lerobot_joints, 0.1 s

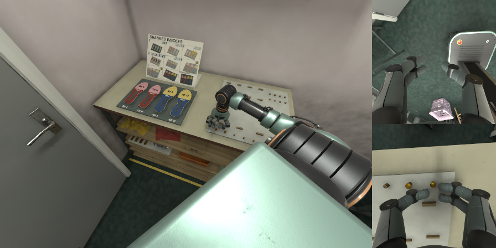R joints -7 55 103 55 -91 -23, 394 -465 874, 0 0 -100, 83 55 0, 15, tips 0 -17 130, 12 15 131, -12 15 131. L joints -38 9 128 0 -92 89, 207 290 774, -3 13 -99, -11 -99 -12, 30, tips 0 24 145, 12 -23 147, -12 -23 147. Torso joints 758. Base. Head -36 52. Camera 112 -45 1512, 50 -36 -79, -59 -81 0
{"right_j1.pos": -6.7, "right_j2.pos": 55.0, "right_j3.pos": 103.3, "right_j4.pos": 54.6, "right_j5.pos": -90.8, "right_j6.pos": -22.7, "right_grip.pos": 12, "right_thumb_x.pos": 0.0, "right_thumb_y.pos": -16.6, "right_thumb_z.pos": 129.6, "right_index_x.pos": 11.5, "right_index_y.pos": 14.9, "right_index_z.pos": 130.7, "right_middle_x.pos": -11.5, "right_middle_y.pos": 15.0, "right_middle_z.pos": 130.6, "left_j1.pos": -38.1, "left_j2.pos": 8.9, "left_j3.pos": 127.8, "left_j4.pos": 0.0, "left_j5.pos": -91.6, "left_j6.pos": 89.3, "left_grip.pos": 24, "left_thumb_x.pos": 0.0, "left_thumb_y.pos": 24.2, "left_thumb_z.pos": 145.4, "left_index_x.pos": 11.5, "left_index_y.pos": -22.9, "left_index_z.pos": 146.7, "left_middle_x.pos": -11.5, "left_middle_y.pos": -22.9, "left_middle_z.pos": 146.7, "t1.pos": 757.8, "forward.pos": 0.0, "left.pos": 0.0, "turn_left.pos": 0.0, "pan.pos": -36.1, "tilt.pos": 52.0}

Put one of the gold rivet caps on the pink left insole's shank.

{"right_j1.pos": -6.8, "right_j2.pos": 53.2, "right_j3.pos": 102.0, "right_j4.pos": 52.8, "right_j5.pos": -90.3, "right_j6.pos": -24.0, "right_grip.pos": 12, "right_thumb_x.pos": 0.0, "right_thumb_y.pos": -16.6, "right_thumb_z.pos": 129.7, "right_index_x.pos": 11.5, "right_index_y.pos": 14.3, "right_index_z.pos": 130.2, "right_middle_x.pos": -11.5, "right_middle_y.pos": 14.4, "right_middle_z.pos": 130.1, "left_j1.pos": -38.1, "left_j2.pos": 9.0, "left_j3.pos": 127.8, "left_j4.pos": 0.0, "left_j5.pos": -91.6, "left_j6.pos": 89.3, "left_grip.pos": 24, "left_thumb_x.pos": 0.0, "left_thumb_y.pos": 23.7, "left_thumb_z.pos": 144.9, "left_index_x.pos": 11.5, "left_index_y.pos": -23.3, "left_index_z.pos": 146.2, "left_middle_x.pos": -11.5, "left_middle_y.pos": -23.3, "left_middle_z.pos": 146.2, "t1.pos": 757.8, "forward.pos": -0.1, "left.pos": 0.0, "turn_left.pos": 0.0, "pan.pos": -36.0, "tilt.pos": 52.0}
